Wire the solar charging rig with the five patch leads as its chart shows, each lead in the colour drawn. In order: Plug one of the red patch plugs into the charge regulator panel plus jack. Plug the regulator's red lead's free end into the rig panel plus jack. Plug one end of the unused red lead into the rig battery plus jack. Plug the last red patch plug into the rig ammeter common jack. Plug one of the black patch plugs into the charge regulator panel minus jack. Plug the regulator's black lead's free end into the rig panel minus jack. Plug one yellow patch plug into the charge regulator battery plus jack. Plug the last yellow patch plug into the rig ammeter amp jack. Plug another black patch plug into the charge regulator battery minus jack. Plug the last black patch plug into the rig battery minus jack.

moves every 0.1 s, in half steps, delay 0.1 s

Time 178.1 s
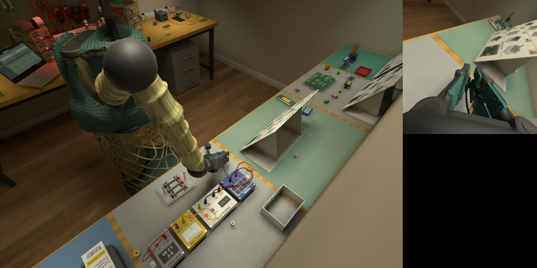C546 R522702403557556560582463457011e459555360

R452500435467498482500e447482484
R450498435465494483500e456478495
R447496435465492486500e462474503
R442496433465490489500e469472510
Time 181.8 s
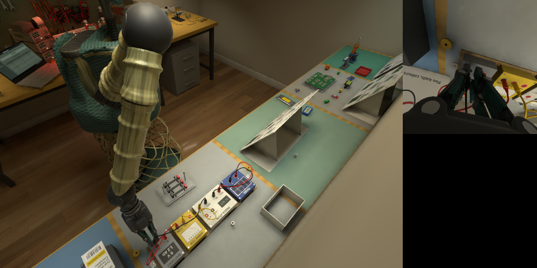C546 R448700314528591469575499566011e468543379

R501512501
R501510501
R499506501
R500504500
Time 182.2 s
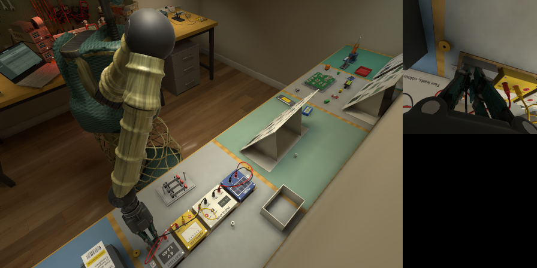C546 R448703314528591469575500566011e469546378

hold
hold
R501510501
R501518501
R501526501
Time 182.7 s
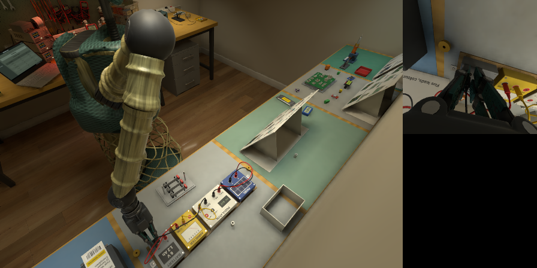C546 R448703314528591469575499566011e470547377

R499530501e505522479
R500530500
R500522500
R501518501
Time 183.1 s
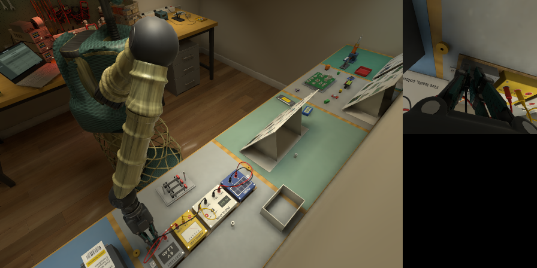C546 R447706314529590467575500566011e471550375

R501512501
R501504501
R500498500
R500496500
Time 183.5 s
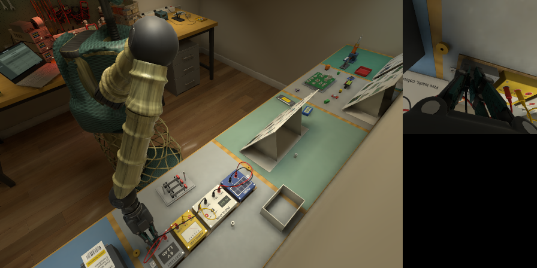C546 R447706314529590468575500566011e471549376

hold
hold
R501498501500500500513
hold
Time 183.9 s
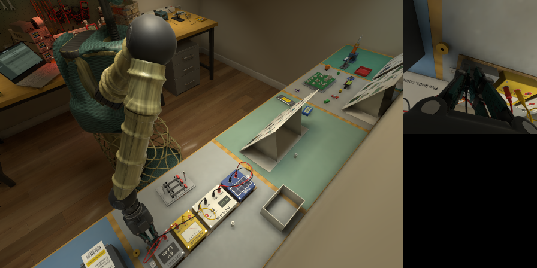C546 R447706314528591469575499566011e470548376

hold
hold
R494488505
R487468515
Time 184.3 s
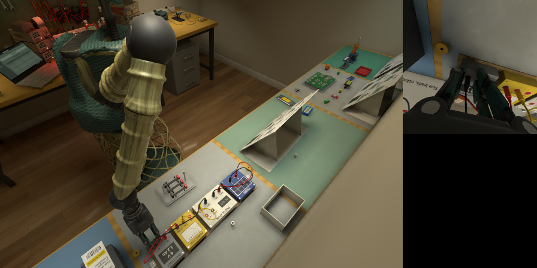C546 R448705314528591469575499566024e470548376

R482446519501506504513e478448543
R484426515504516513500e463426565
R491410505505518514531e448414576
R500400497504514510500e448420579
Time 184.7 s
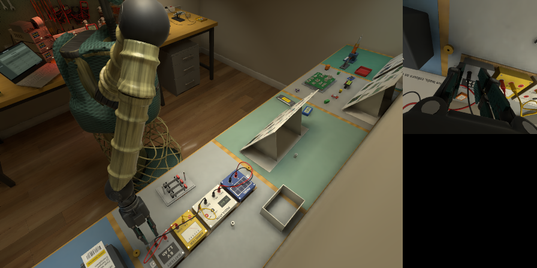C546 R444695316522592469579502562037e465538385

R504394493500504500500e458434581
R507390496497492491500e462444580
R510396496496486490500
R514410489496486493500
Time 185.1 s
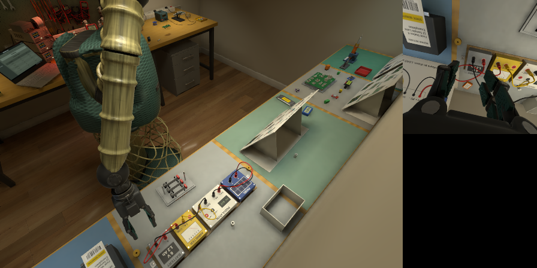C546 R445672316521593469580502559056e455522402

R516432488497488494500
R510454493e498490530
R503474497e507498519
R501488499e504500507
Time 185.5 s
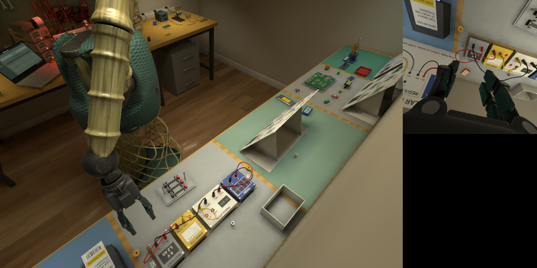C546 R447657314527591469575500566056e452517412

hold
hold
hold
hold
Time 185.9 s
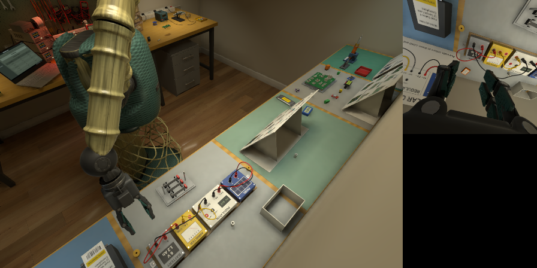C546 R448655313527591469575500566056e452517413

hold
hold
hold
hold
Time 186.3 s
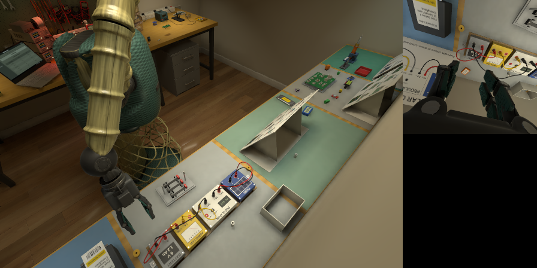C546 R448655314527591469575500566056e452517413

hold
hold
hold
hold
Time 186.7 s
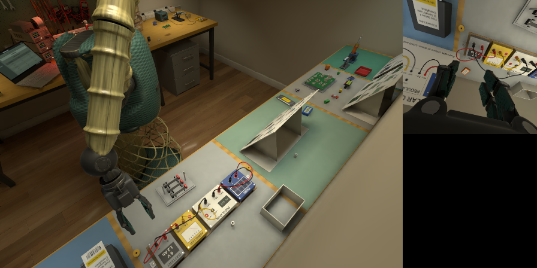C546 R448655314527591469575500566056e452517413

done
